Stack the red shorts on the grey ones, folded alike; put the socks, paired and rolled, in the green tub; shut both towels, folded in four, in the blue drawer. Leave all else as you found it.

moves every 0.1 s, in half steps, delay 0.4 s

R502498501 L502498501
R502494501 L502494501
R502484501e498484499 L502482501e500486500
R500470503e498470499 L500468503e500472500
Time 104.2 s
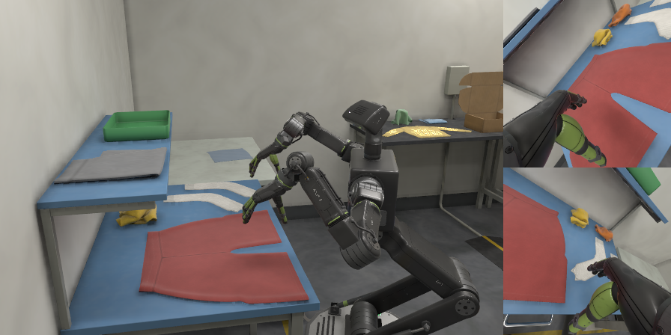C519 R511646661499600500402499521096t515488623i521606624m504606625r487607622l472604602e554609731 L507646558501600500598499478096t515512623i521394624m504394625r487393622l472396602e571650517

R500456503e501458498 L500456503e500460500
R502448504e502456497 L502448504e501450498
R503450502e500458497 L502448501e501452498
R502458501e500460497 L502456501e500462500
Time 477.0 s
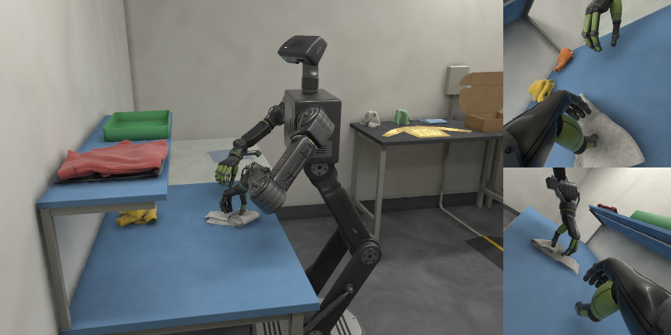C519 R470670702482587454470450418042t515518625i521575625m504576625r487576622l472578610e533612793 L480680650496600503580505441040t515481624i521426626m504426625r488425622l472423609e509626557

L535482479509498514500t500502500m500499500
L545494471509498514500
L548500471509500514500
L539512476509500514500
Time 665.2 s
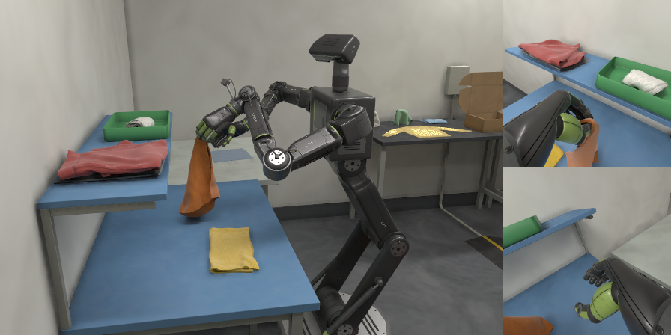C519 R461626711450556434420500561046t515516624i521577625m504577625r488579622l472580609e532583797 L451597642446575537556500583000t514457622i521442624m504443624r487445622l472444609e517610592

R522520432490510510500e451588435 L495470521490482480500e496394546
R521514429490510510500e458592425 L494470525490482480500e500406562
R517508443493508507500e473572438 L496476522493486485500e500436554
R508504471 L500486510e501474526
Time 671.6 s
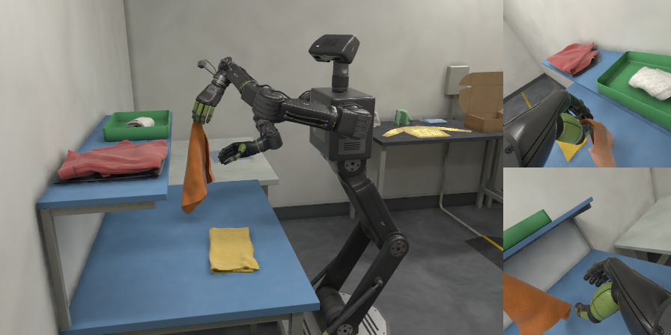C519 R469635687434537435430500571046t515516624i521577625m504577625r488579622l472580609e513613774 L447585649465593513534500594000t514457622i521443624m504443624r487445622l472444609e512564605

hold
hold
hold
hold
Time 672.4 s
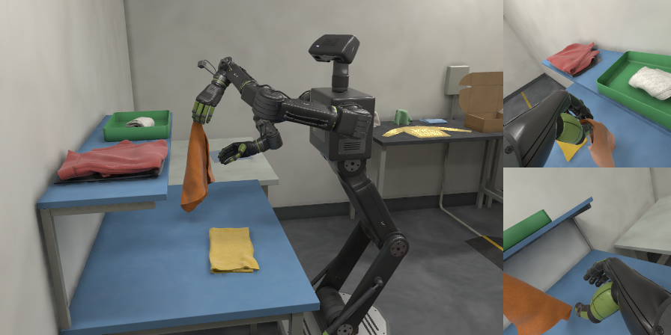C519 R469635687434537435430500571046t515516624i521577625m504577625r488579622l472580609e513613774 L447585649465593513534500594000t514457622i521443624m504442624r487445622l472444609e512564605

hold
hold
hold
hold
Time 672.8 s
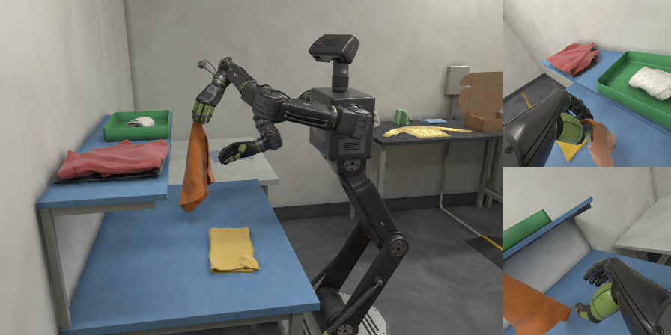C519 R469635687434537435430500571046t515516624i521577625m504577625r488579622l472580609e513613774 L447585649465593513534500594000t514457622i521443624m504443624r487445622l472444609e512564605

hold
hold
hold
hold
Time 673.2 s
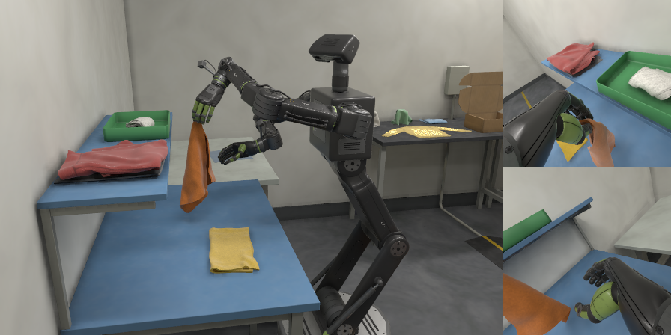C519 R469635687434537435430500571046t515516624i521577625m504577625r488579622l472580609e513613774 L447585649465593513534500594000t514457622i521443624m504442624r487445622l472444609e512564605

hold
hold
hold
hold
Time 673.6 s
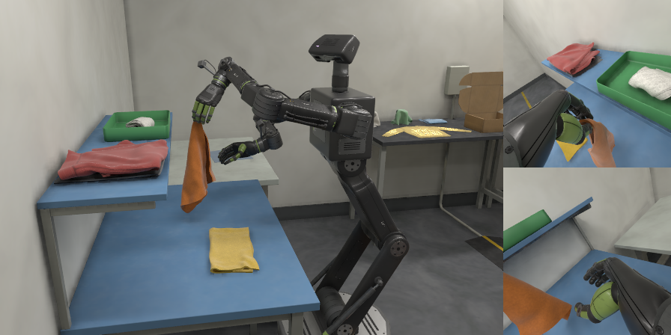C519 R469635687434537435430500571046t515516624i521577625m504577625r488579622l472580609e513613774 L447585649465593513534500594000t514457622i521443624m504443624r487445622l472444609e512564605

hold
hold
hold
hold
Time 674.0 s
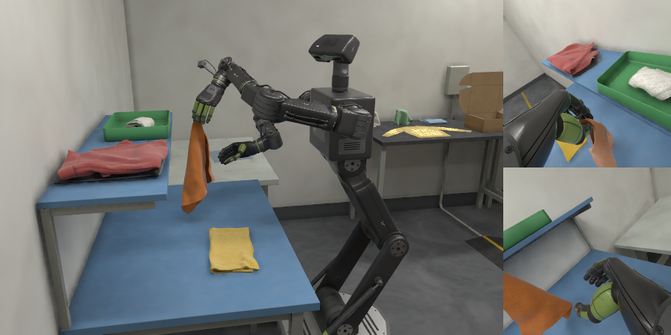C519 R469635687434537435430500571046t515516624i521577625m504577625r488579622l472580609e513613774 L447585649465593513534500594000t514457622i521443624m504442624r487445622l472444609e512564605

hold
hold
hold
hold
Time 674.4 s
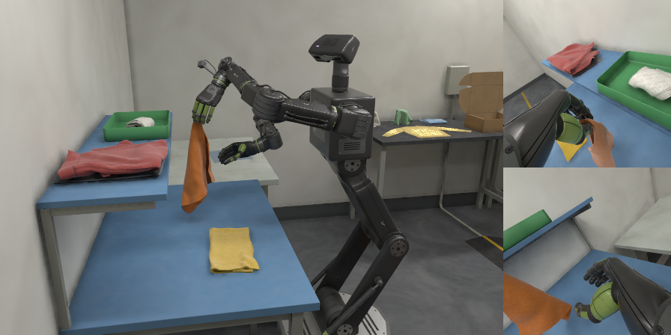C519 R469635687434537435430500571046t515516624i521577625m504577625r488579622l472580609e513613774 L447585649465593513534500594000t514457622i521443624m504443624r487445622l472444609e512564605

hold
hold
hold
hold
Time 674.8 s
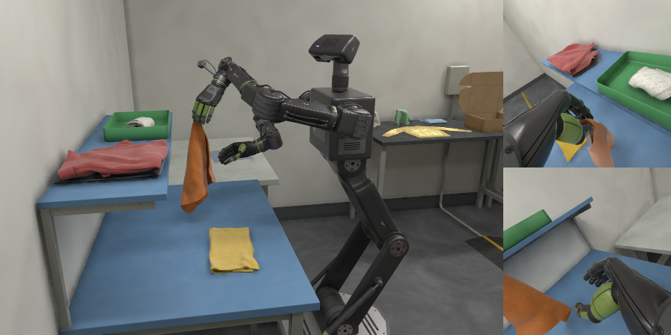C519 R469635687434537435430500571046t515516624i521577625m504577625r488579622l472580609e513613774 L447585649465593513534500594000t514457622i521443624m504443624r487445622l472444609e512564605

L508498496500512500500e506492482
L514498495499526502500e514484461
L516498492499530502500e517480456
L516498492500530500500e518486454
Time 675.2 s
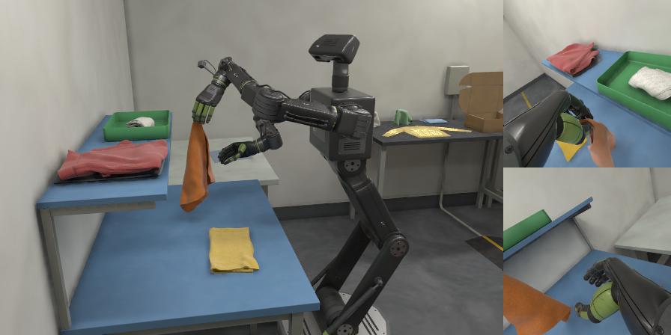C519 R469635687434537435430500571046t515516624i521577625m504577625r488579622l472580609e513613774 L447585649465593513534500594000t514457622i521443624m504442624r487445622l472444609e512564605

L515498493500532500500e516494457
L514498495500532500500
L512498497500530500500
L514498495500530503500
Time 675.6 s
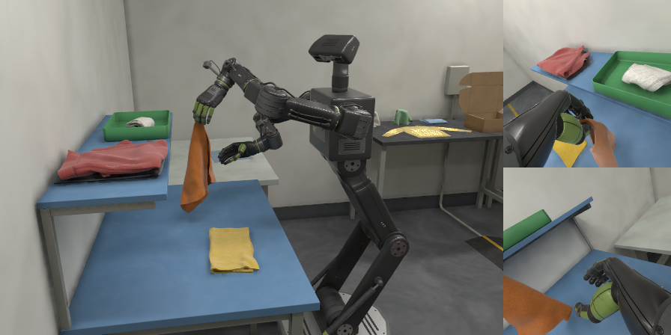C519 R469635687434537435430500571046t515516624i521577625m504577625r488579622l472580609e513613774 L449585648467593518550501587000t514457622i521443624m504443624r487445622l472444609e514561598

L512500494500530503500
L513498492500530500500
L514498495500530500500
L514498495500530500500
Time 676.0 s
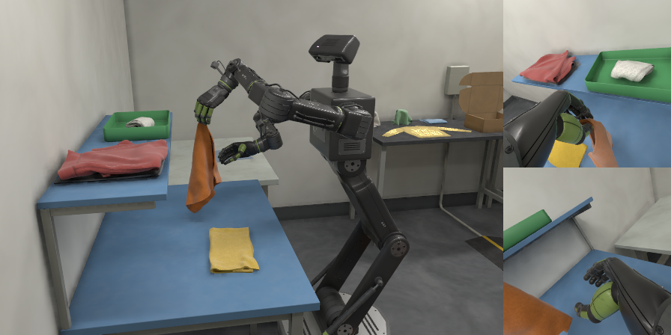C519 R469635687434537435430500571046t515516624i521577625m504577625r488579622l472580609e513613775 L452585647472593525569501573000t515457622i521442624m504443624r487445622l472444609e518561589

L512498494499530502500
R501498498 L512498494500532503500
R499498494500492500500e510502510 L514498495502532501500
R495498489500484500500r500499500e520504520 L514498495500530500500
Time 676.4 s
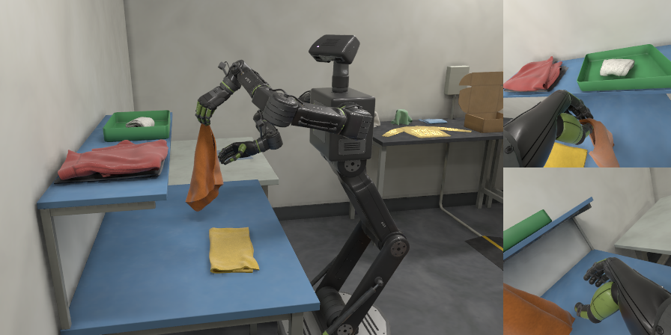C519 R469635687434537435430500571046t515516624i521577625m504577625r488579622l472580609e513613775 L454586647478593531584502555000t515457622i521442624m504443624r487445622l472444609e520564581

R494496488499480502500e524504522 L512498497499530502500
R494496488499480502500e524504522 L511498498500530503500
R494498488498480499500e522504518 L512500497500530500500
R494496488498482499500t500501500e520504517 L514498495500530500500
